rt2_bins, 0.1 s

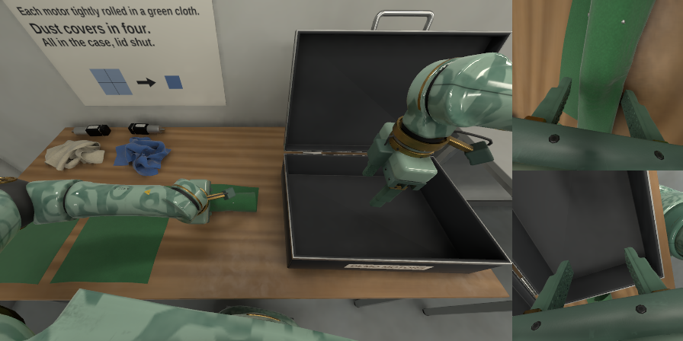R 399 -197 234, 1 1 -100, -100 0 -1, 66. L 413 202 38, 48 8 -87, -86 -13 -49, 64. Base. Head 8 52. Camera 140 11 569, 62 9 -78, 15 -99 0

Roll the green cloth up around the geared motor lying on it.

0 128 128 128 128 128 128 103 128 128 128 128 128 128 107 128 128 128 128 128
